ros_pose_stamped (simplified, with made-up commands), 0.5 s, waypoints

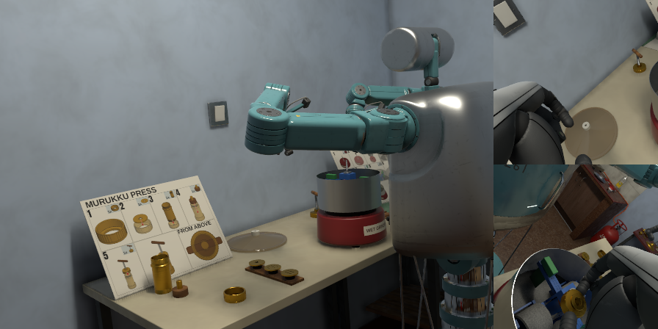R 425 -117 287, 0 0 -100, -38 93 0, 14, tips 18 26 107, 17 66 108, 7 45 63. L 450 217 327, -7 -25 -97, -97 25 0, 25, tips 16 -19 106, 16 -75 108, 6 -43 74. Base. Camera -634 1283 528, 76 -64 -14, -65 -75 -10
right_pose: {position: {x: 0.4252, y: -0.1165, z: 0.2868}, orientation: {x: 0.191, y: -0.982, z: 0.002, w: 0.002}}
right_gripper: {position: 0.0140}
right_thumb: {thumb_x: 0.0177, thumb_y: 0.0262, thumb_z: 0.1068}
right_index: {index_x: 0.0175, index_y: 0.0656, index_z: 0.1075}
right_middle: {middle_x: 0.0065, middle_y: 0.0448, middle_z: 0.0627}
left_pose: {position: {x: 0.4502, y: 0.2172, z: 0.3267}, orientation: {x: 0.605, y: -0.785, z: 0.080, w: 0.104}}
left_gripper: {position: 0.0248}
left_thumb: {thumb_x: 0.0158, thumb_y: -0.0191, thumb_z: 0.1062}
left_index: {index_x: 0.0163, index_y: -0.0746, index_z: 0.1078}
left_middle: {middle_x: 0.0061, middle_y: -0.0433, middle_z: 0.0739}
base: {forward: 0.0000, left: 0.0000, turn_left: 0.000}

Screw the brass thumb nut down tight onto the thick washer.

right_pose: {position: {x: 0.4499, y: -0.0389, z: 0.2824}, orientation: {x: 0.175, y: -0.985, z: -0.003, w: -0.002}}
right_gripper: {position: 0.0000}
right_thumb: {thumb_x: 0.0179, thumb_y: 0.0300, thumb_z: 0.1049}
right_index: {index_x: 0.0186, index_y: 0.0589, index_z: 0.1050}
right_middle: {middle_x: 0.0065, middle_y: 0.0448, middle_z: 0.0626}
left_pose: {position: {x: 0.4497, y: 0.2171, z: 0.3264}, orientation: {x: 0.605, y: -0.785, z: 0.080, w: 0.104}}
left_gripper: {position: 0.0249}
left_thumb: {thumb_x: 0.0158, thumb_y: -0.0192, thumb_z: 0.1062}
left_index: {index_x: 0.0162, index_y: -0.0746, index_z: 0.1078}
left_middle: {middle_x: 0.0061, middle_y: -0.0434, middle_z: 0.0740}
base: {forward: 0.0000, left: 0.0001, turn_left: 0.000}
